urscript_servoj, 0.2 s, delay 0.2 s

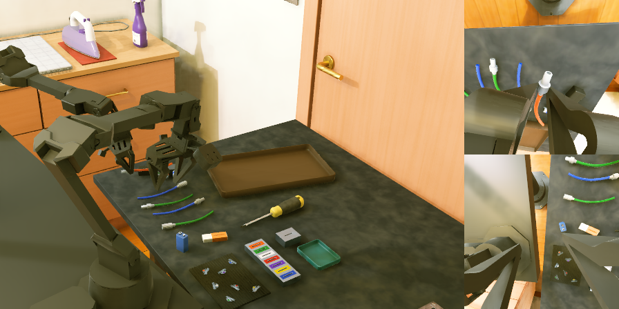R joints 14 -24 124 11 88 93, 244 -384 1010, -17 15 -97, 97 18 -14, 56. L joints 68 51 46 -13 71 47, 328 -81 874, 28 -12 -95, 41 91 0, 13. Camera -416 -1369 1751, 57 66 -49, 76 -65 2
servoj([0.2468, -0.4261, 2.1620, 0.1894, 1.5381, 1.6301]) # right
rq_move(39) # right
servoj([1.1883, 0.8855, 0.8033, -0.2252, 1.2403, 0.8142]) # left
rq_move(207) # left

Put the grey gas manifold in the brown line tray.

servoj([0.6448, -0.1373, 1.9813, 0.0267, 1.5410, 1.6725]) # right
servoj([1.0514, 0.6068, 1.0818, -0.0775, 1.1949, 0.5510]) # left
rq_move(245) # left
